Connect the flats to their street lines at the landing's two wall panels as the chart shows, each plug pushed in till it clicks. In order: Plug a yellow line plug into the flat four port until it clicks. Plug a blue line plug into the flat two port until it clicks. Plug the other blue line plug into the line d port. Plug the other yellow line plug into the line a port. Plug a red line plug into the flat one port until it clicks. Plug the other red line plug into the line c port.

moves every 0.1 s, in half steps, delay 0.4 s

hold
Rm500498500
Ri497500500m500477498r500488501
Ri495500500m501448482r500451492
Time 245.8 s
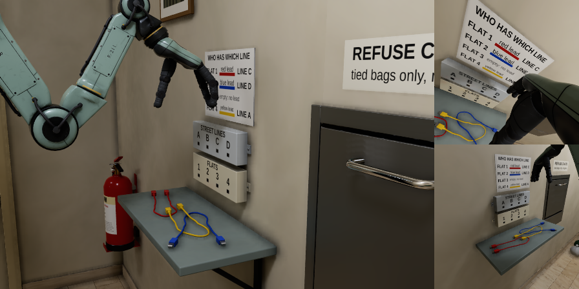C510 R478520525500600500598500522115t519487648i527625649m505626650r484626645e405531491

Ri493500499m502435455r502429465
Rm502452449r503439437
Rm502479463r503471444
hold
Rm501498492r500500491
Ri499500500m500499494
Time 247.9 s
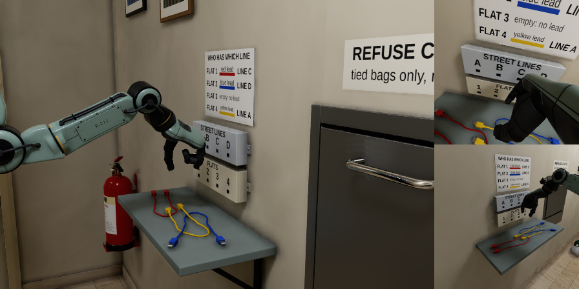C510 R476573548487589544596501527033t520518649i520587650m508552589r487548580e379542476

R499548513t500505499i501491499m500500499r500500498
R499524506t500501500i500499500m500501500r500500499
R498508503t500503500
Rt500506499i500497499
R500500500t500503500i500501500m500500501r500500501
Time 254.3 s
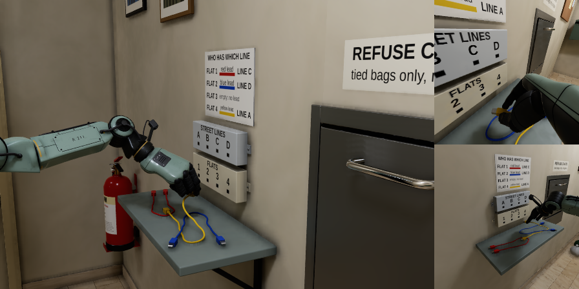C510 R482584538541582539569499428001t520542648i522571650m508554576r486551568e372543478

R543494486497520501500
R533496499499506502500t503517495i502483494
R518498501t502510497i501490496m500501499r500501499
R504500500t501508498i500491497
R500500500
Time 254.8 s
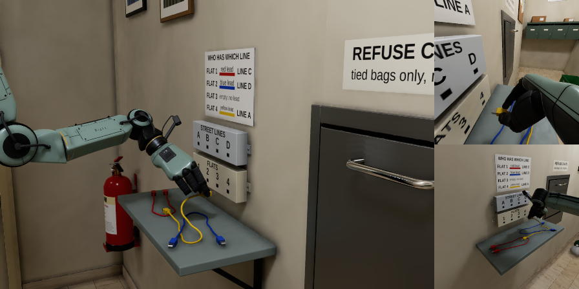C510 R492581529553582519536499407001t520542648i522571650m508554576r486551568e385539489

hold
Rt501510497
hold
hold
R508500502502494497500
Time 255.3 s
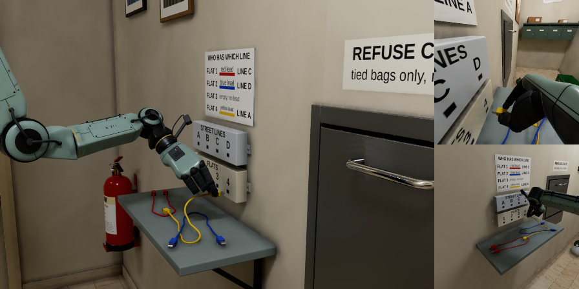C510 R496581529553583519535499406003t521541649i521571650m508555575r486552567e387538490

R515502506503490495500
R515502506502492497500i502490497
R511500504t500509497i501491497
R505496503
R503496502
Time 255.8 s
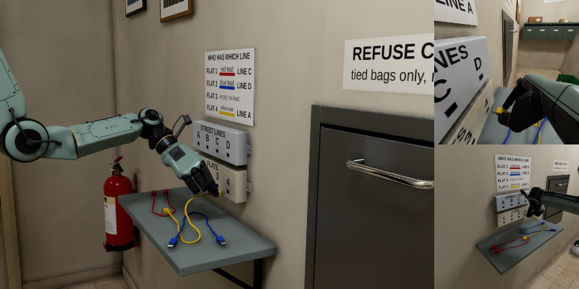C510 R497581530554582521537499407003t521541649i521571650m508555575r486552567e386539489

R503502502
R502506501498500499500
R502502504493500496500
R504498505489500496500
R504500500505500503500t501511497i502490497
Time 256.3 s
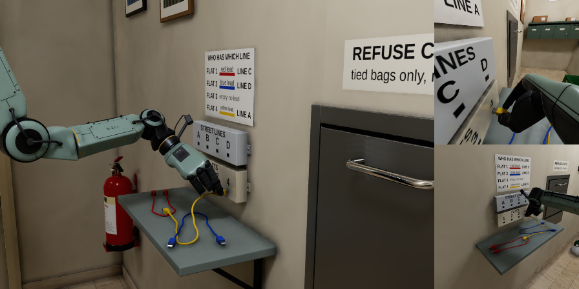C510 R499581531554581523540499408003t521541648i521571650m508555575r486552567e387538490

R505500499520500509500t502513496i502487496m500499501
R505500499510500506500t502515495i503485495
R503500502495500497500t502517495i503483494
R501500505t503519494i503481493
R501500505497500498500t503521493i503479492
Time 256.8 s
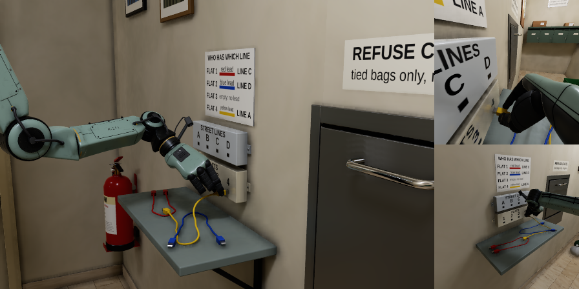C510 R500582531553581523539500408003t520541648i521571650m508555575r486552567e388538490

hold
hold
R507502504495500497500t503524491i504475490r500499501
R509502508493500496500t504527489i505473488
R511500509502498501500t505528489i505472488
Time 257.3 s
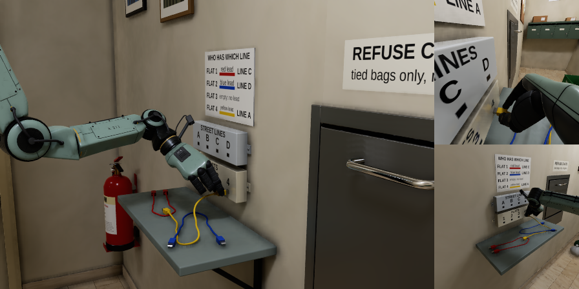C510 R500581532554581522539499408001t520542648i521571650m508554576r486552567e388538490

R513502505512498507500
R514502508508500502500
R515500514499500497500
R517502519
R517504519498498499500
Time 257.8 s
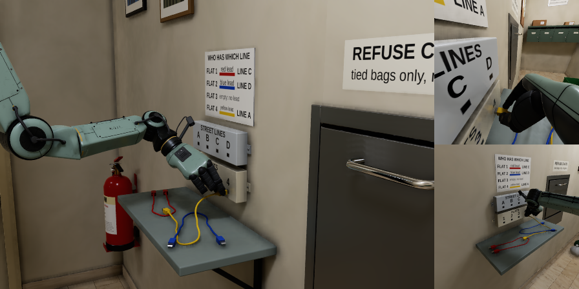C510 R501581532554582522540498408000t520543648i523571650m508554576r486551568e389537491

R518506517t505526489
R518508513
R520506509
R521506508
R521502508
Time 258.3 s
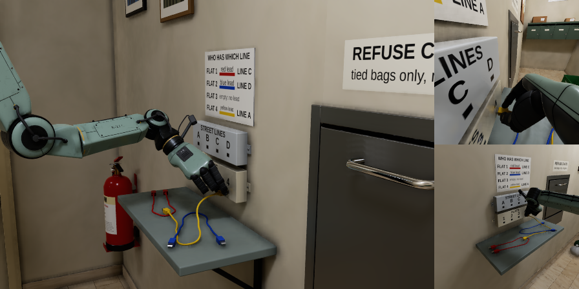C510 R501581532554582521539498408000t517545647i524572650m508554576r486551568e390537492

R518500508
R516498512
R515500514
R515502514
R514506511
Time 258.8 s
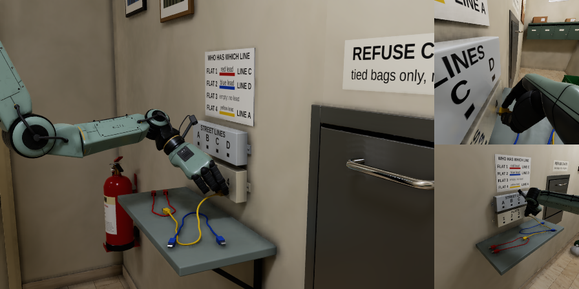C510 R502581533553582522539499408000t515545647i524572650m508554576r486551568e391537492

hold
hold
R510504503
R501502498
R499502497
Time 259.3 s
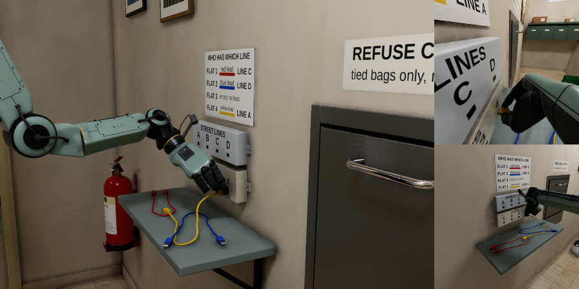C510 R502581533554582521539499408000t515546646i524573650m508554576r486551568e391536493

R498502496
hold
hold
Rt503520493i501477491
R500500500t501507498i500492498
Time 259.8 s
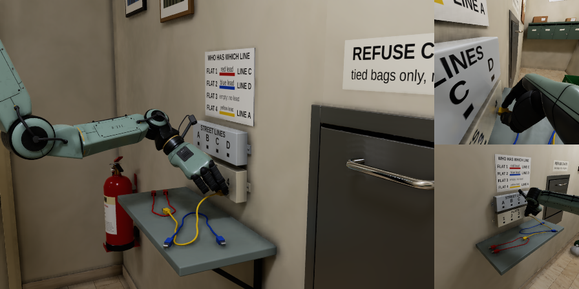C510 R501581532554581522539499408000t517545647i525572651m508554576r486551568e389537491

Rt500499500i500501500
hold
Ri500501500
Rt500500499
Rt500498500i500502500
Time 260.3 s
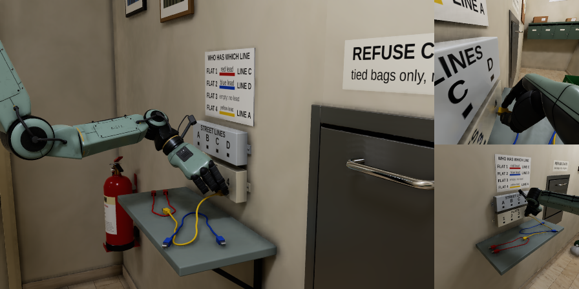C510 R501581532554581522540499408001t517544647i525573651m508554576r486551568e389537491

Rt501492500i499506499m500499504r500499503
Rt502490501i497506499m500499508r500498507
Rt502493501i496503499m500498509r500497508
Rt501497501m500500507r500498508
R497502498m500500506
R493506496t500502500r500500504
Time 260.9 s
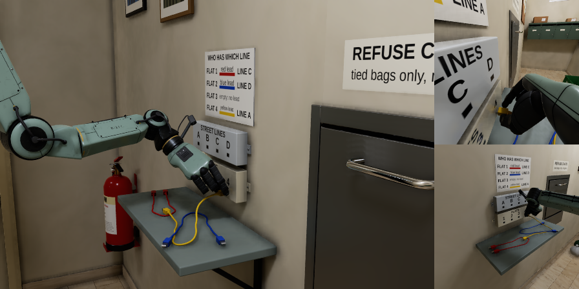C510 R501581532554581522540499408008t518538647i524578650m508553578r487551569e389537491

Rt501505500i500496500
hold
hold
Rt500503500i500496500
Ri500496500
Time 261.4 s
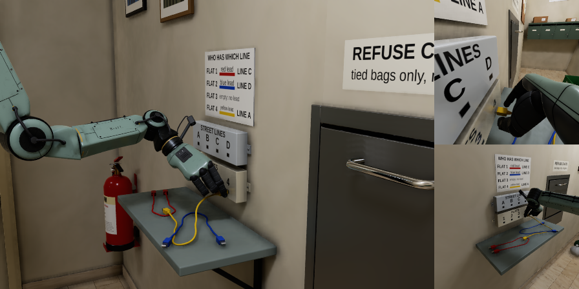C510 R500582532554581522540499408013t519534648i521580650m508552589r487548579e388538491

Rt500502500
Rt500503500i501496500
Ri500501500
Rt500499500i500499500
Rt500506498i501492497m500500499r500500498
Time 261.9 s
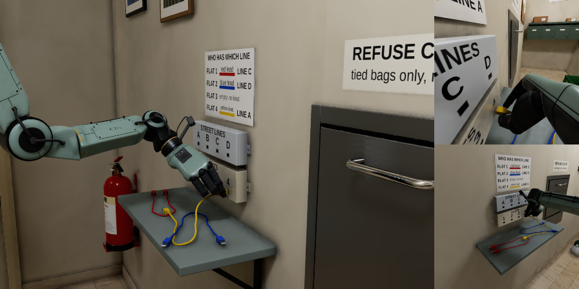C510 R500582532554581522540499408005t520539648i521574650m508552589r487548580e388538491

Rt501514495i502483494m500500496r500500496
Rt502521493i504478492
Rm500500496r500500496
Rt502520493i503481493m500500496r500500497
Rm500500496r500500497
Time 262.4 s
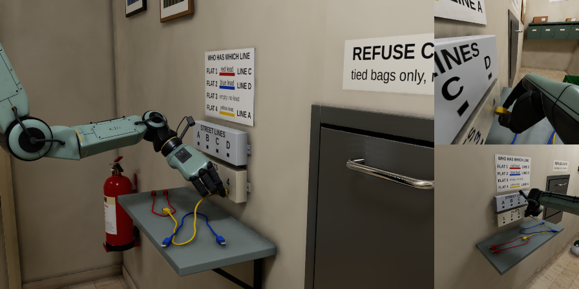C510 R500582532554581522540499408002t520541648i521571649m508552588r487548578e388538491

Rm500500496r500501497
Rt503523491i504477491m500500496r500501497
R501500503495500497500t503526490i505475489m500500496r500501497
R502500504493500496500t503527489i505473488m500500497r500501497
R506500506502500501500m500501497r500501497
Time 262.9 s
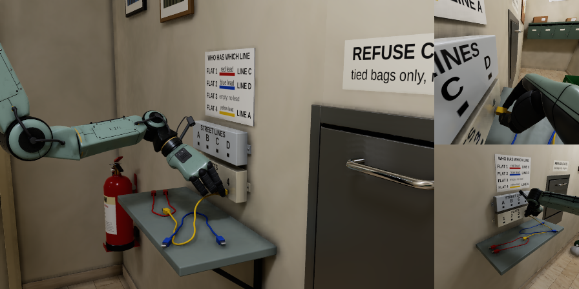C510 R500582532554581522540499408001t520542648i521571649m508553581r487549573e388538491

R512498507511500504500t502526490i499472487r500501498
R514500508
R513500513498498499500t507526490i505472488r500501499
R511500516
R513502517
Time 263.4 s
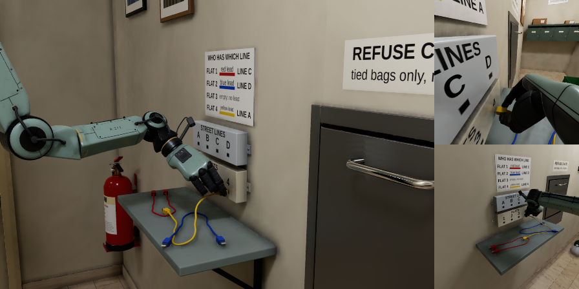C510 R501582532554581522539500408000t518543647i522571650m508553576r486550568e389537491

R516504516
R518506513t506525490
R519504511
R516504505
R515500506
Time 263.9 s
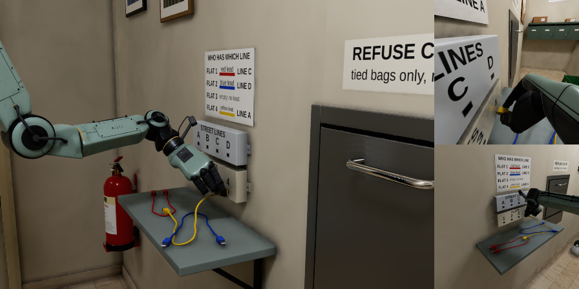C510 R501582532554582521539498408000t517544647i521572650m508554576r486551567e390537492

R514498508
R513498510
R511498513
R512500512
R513504510
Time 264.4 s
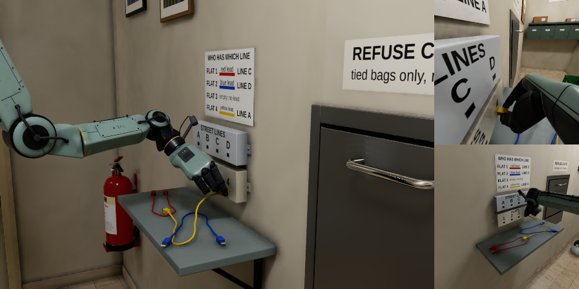C510 R502582533553582522539499408000t516543647i521571650m508554576r486551567e391537492

hold
hold
R507502504
R501502498
R499502497
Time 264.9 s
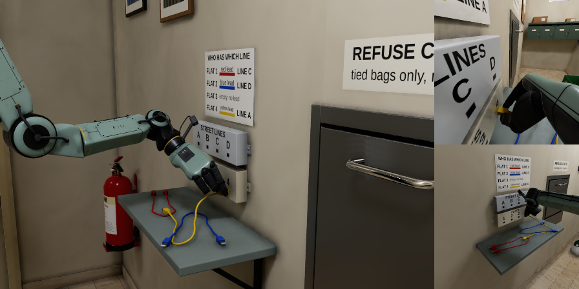C510 R502582533554582522539499408000t517543647i521571650m508554576r486551567e391536493

R497502498
R497502498
hold
hold
R498500499t502514496i503486495
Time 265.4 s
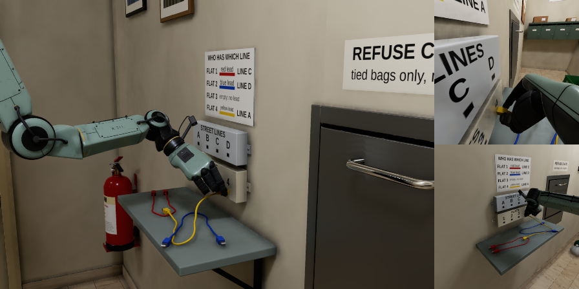C510 R502582533554581522540499408000t518543647i521571650m508554576r486551567e389537491

R500500500t499500500i500499500
Rt500499500i500501500
hold
Rt501500499i500501499
Rt500500499
Rt500495500i499505500m500500501r500500501
Rt501492500i499507500m500498504r500498506
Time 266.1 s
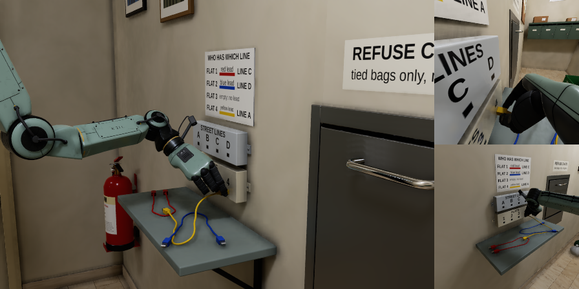C510 R502582533554581522540499408004t518540648i521573650m508554576r486551567e389537491

Rt501493501m500499508r500499506
Ri500502500m500499506r500499506
R498498499t501500501m499501510r500499508
R486486492t501503500
R472476481499500502500t501510498i501493498m500500503r500499502
